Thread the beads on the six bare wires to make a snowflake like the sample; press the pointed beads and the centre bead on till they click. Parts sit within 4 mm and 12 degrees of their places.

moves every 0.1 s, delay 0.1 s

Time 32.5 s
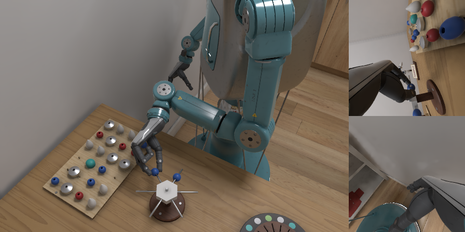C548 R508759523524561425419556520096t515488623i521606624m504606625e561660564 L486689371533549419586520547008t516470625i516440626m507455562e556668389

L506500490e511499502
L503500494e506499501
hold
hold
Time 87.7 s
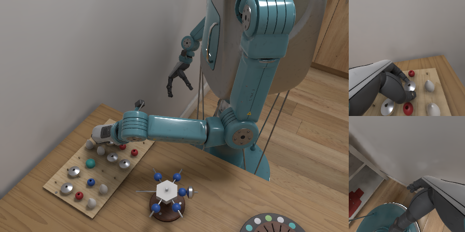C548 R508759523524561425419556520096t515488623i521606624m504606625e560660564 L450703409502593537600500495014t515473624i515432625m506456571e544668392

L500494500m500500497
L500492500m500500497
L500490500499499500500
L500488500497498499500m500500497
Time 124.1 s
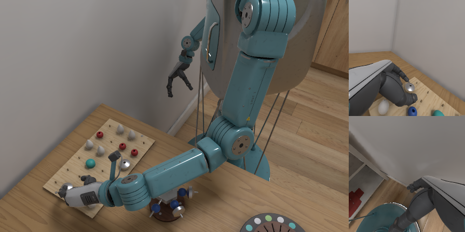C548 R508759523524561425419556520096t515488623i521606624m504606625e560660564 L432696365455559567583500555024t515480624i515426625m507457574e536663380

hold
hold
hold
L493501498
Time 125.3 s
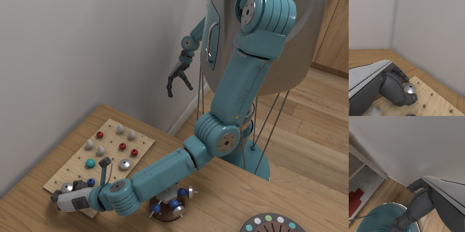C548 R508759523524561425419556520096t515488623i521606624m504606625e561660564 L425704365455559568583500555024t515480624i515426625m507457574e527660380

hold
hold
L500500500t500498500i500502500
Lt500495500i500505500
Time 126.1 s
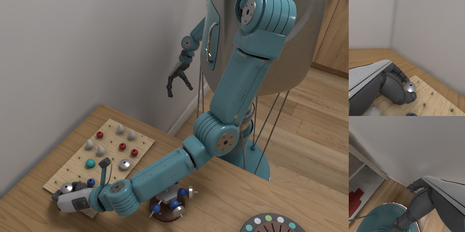C548 R508759523524561425419556520096t515488623i521606624m504606625e561660564 L424704365455559567583500555017t515475624i515431625m507457574e527660381

Lt500499500i500501500
Lt501495499i501505499m500500499
Lt501490498i501509498m500500497
Lt501489497i501511497
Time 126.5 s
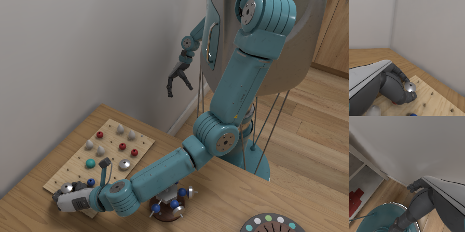C548 R508759523524561425419556520096t515488623i521606624m504606625e561660564 L424704365455559567583500555015t515474624i515433626m507456573e527660381

Lt501488497i501512497m500500497
L500499500m500500497
L500497500i502512497m500500497
L500495500m500500497
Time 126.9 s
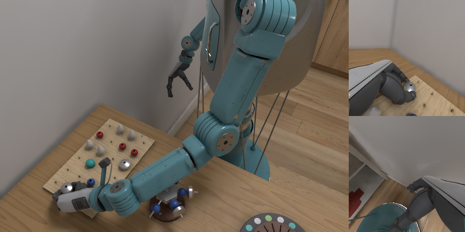C548 R508759523524561425419556520096t515488623i521606624m504606625e561660564 L424703365455559567583500555014t515474624i515433625m507456569e527660381

L500492500
L501489500501500499500m500500497
L502487499502499497500
L506485496505497494500
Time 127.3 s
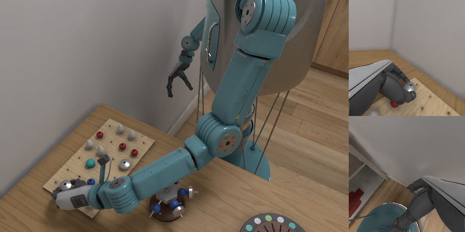C548 R508759523524561425419556520096t515488623i521606624m504606625e561660564 L425700365456559568583499555014t515474624i515433625m507456566e528660380

L510484493508496491500m500499498
L516486490510495488500
L520489488511494486500
L522490486512494486500
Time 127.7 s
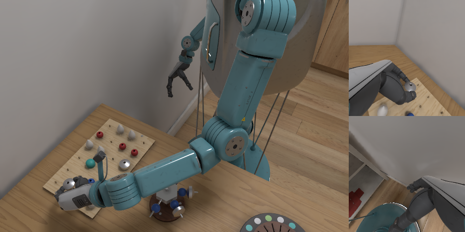C548 R508759523524561425419556520096t515488623i521606624m504606625e561660564 L431693361460556573576476560015t515474624i515433625m507455564e533660375

L523492485512494486500
L524493486512494486500
L524495486512494486500
L524496486512494485500
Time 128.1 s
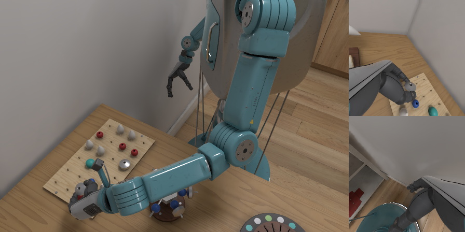C548 R508759523524561425419556520096t515488623i521606624m504606625e561660564 L440690356464552578565454561015t515474624i515433625m507455564e536658371

L524496486512494485500
L525497485512494486500
L525498485512494486500
L525498486512494486500
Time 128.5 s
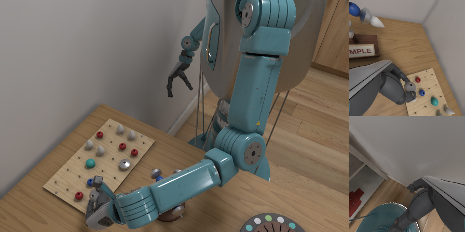C548 R508759523524561425419556520096t515488623i521606624m504606625e561660564 L451688350467545583547431556015t515474624i515433625m507455564e539655365

L525498486512494486500
L525499486512494485500
L524500486512494485500
L524500486512495486500
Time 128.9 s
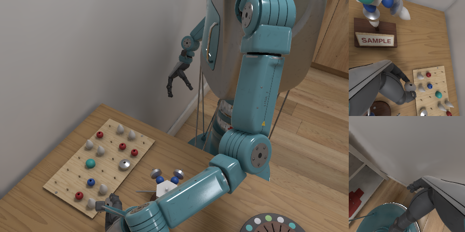C548 R508759523524561425419556520096t515488623i521606624m504606625e561660564 L463687343467535588522413544015t515474624i515433625m507455564e541650359

L525501486512495486500
L526501486512494486500
L525502487511494486500
L525503487511494486500
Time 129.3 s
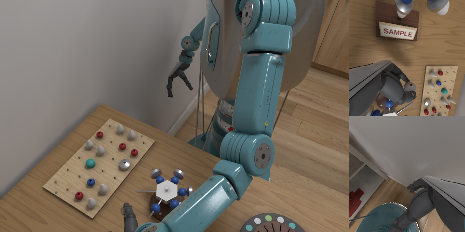C548 R508759523524561425419556520096t515488623i521606624m504606625e561660564 L472688338466528590503405530015t515474624i515433625m507455564e540646355

L524504488511494486500
L520506492510495488500
L515507495507497491500
L509505498504499495500
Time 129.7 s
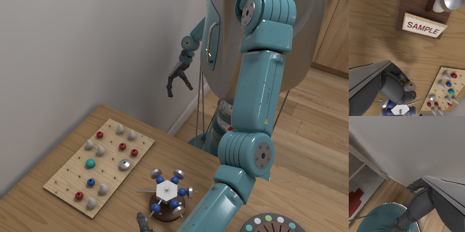C548 R508759523524561425419556520096t515488623i521606624m504606625e561660564 L482690333463520591481403514015t515474624i515433625m507455564e537640351

hold
hold
hold
hold
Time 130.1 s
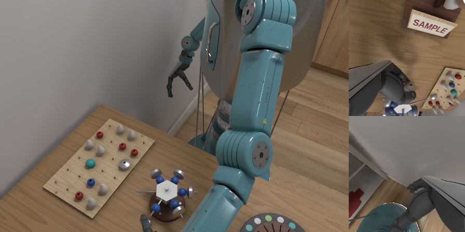C548 R508759523524561425419556520096t515488623i521606624m504606625e561660564 L483690333463519591480403512015t515474624i515433625m507455564e537639350

hold
L499501500
hold
hold
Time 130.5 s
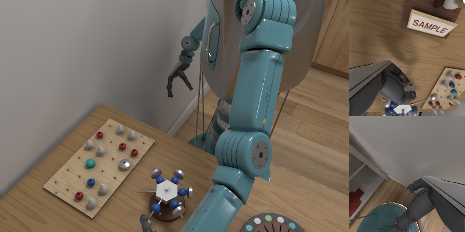C548 R508759523524561425419556520096t515488623i521606624m504606625e561660564 L483690333463519591480403513015t515474624i515433625m507455564e537639350

hold
hold
hold
L501501501499500500500
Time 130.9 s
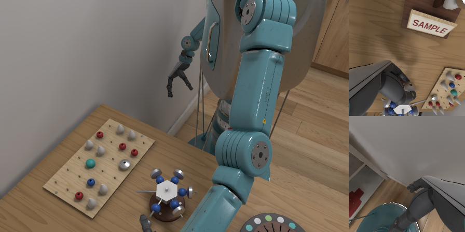C548 R508759523524561425419556520096t515488623i521606624m504606625e561660564 L483690333463519591480403513015t515474624i515433625m507455564e536639350

L502501503
L503500504499499501500
L503499503
L503500504
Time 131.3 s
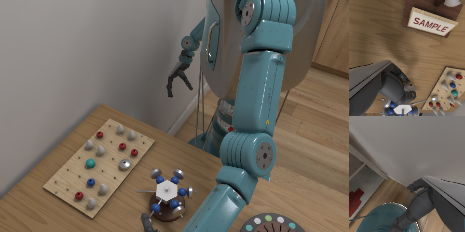C548 R508759523524561425419556520096t515488623i521606624m504606625e560660564 L484691334462521590480403514015t515474624i515433625m507455564e540642351

L503500506
L504500508e512504502
L506500510e516504502
L507500512e520505502
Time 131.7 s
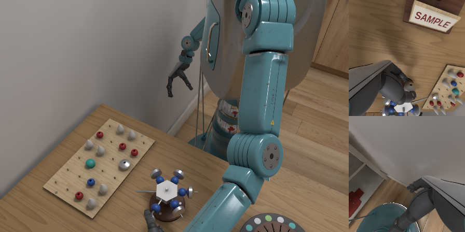C548 R508759523524561425419556520096t515488623i521606624m504606625e560660564 L486691337462521590480403514015t515474624i515433625m507455564e546644352

L507500512e519504501
L504500507e512501500
L502500503
hold
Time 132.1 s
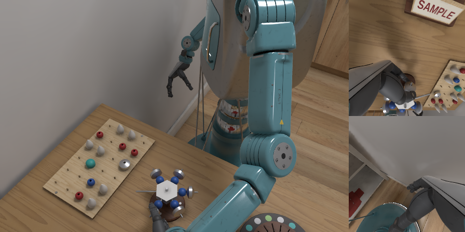C548 R508759523524561425419556520096t515488623i521606624m504606625e560660564 L488691341462521590480403514015t515474624i515433625m507455564e551645353

hold
hold
L499500499t500490498i501511497m500500499
Lt500495499i501505499e499496496
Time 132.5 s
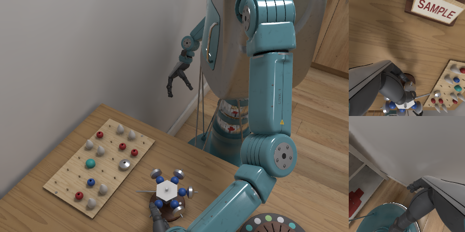C548 R508759523524561425419556520096t515488623i521606624m504606625e560660564 L488691341462520590481403514015t515474624i515433625m507455564e551645353

L499500499t500501500i500499500m500500501
L500500499m500500501
L499500498t500502500i500498500e499496496
L498500496t500502500i500498500e497495495
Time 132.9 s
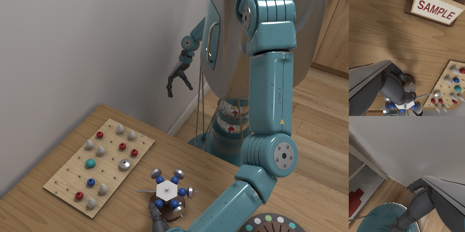C548 R508759523524561425419556520096t515488623i521606624m504606625e560660564 L488691340462520590481403514017t515475624i515432626m507455564e551644352

L497499489t500504500i500496500
L495498482t500504500i500495500m500501504
L493495482497500501500m500500506
L492492487494500502500i500498500m500500506
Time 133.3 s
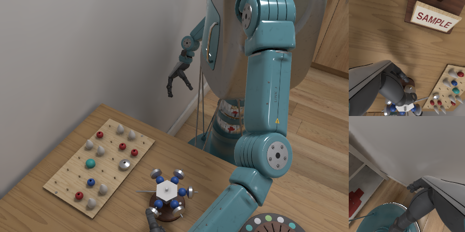C548 R508759523524561425419556520096t515488623i521606624m504606625e560660564 L485690334462521590481403515023t514479624i515426626m507456567e545639349

L491489497489500503500t501501500m499500506
L489487507485499504500m499501505
L488488515484499505500
L487489518483498506500
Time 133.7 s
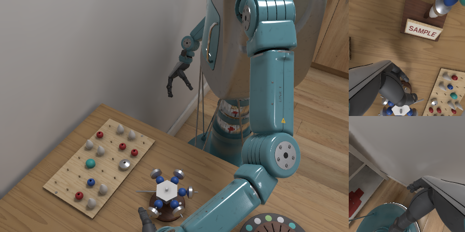C548 R508759523524561425419556520096t515488623i521606624m504606625e560660564 L481686335460534585486406531024t515480624i515426626m506457573e551640349

L487491519483498507500
L487492520483499507500
L486494521482499506500
L486496521482499506500
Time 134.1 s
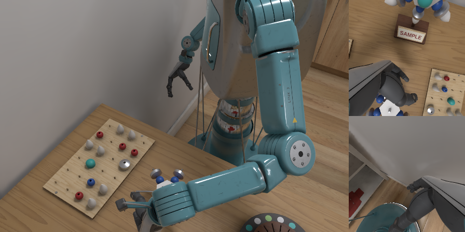C548 R508759523524561425419556520096t515488623i521606624m504606625e560660564 L476683343455551573494416554024t515480624i515426626m506457574e561644353

L487498521483499506500e508512513
L487499521483499506500e505515515
L487500522483499507500
L487501522482499507500
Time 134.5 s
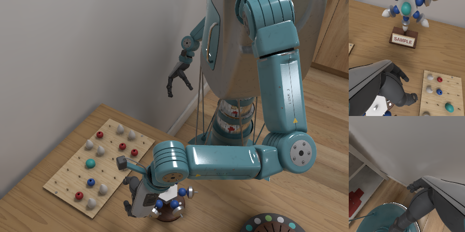C548 R508759523524561425419556520096t515488623i521606624m504606625e561660564 L469682352447565555500435576024t515480624i515426626m506457574e565650359

L488502522482498506500
L488503521482498506500
L487503521483499506500
L487504521483499506500
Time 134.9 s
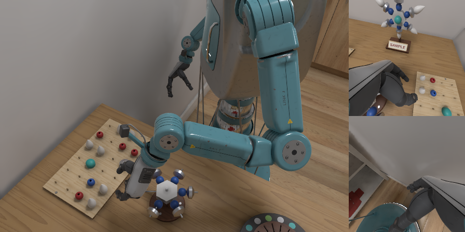C548 R508759523524561425419556520096t515488623i521606624m504606625e561660564 L463683361440571536504458590024t515480624i515426626m506457574e565655366

L488506521482499506500
L488507520482498506500
L489508519482498506500
L490510518483499506500
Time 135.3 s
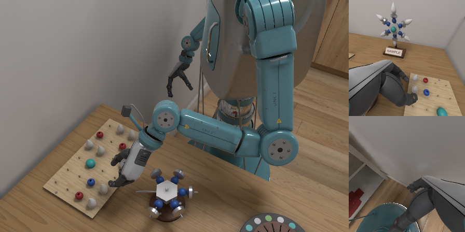C548 R508759523524561425419556520096t515488623i521606624m504606625e561660564 L459686368434573518505480598024t515480624i515426626m506457574e563660372

L493511513485499506500
L496511508488499504500
L499508503494500502500
L500503501498500501500
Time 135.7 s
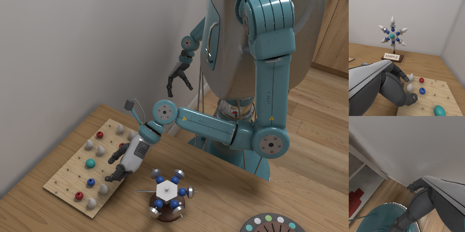C548 R508759523524561425419556520096t515488623i521606624m504606625e561660564 L456690373429570503504500600024t515480624i515426626m506457574e562665381

hold
L500500500
hold
L499500498t500497500i500504500
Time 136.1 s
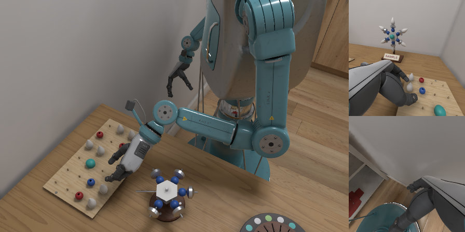C548 R508759523524561425419556520096t515488623i521606624m504606625e561660564 L456690373428569503504500600024t515480624i515426626m506457574e563665382

L498501494t500496500i500506500e499497494
L497503489i500505500e498496492
L496505486t500499500e498497492
L495509486t500495500i500506499m500500499e497498494
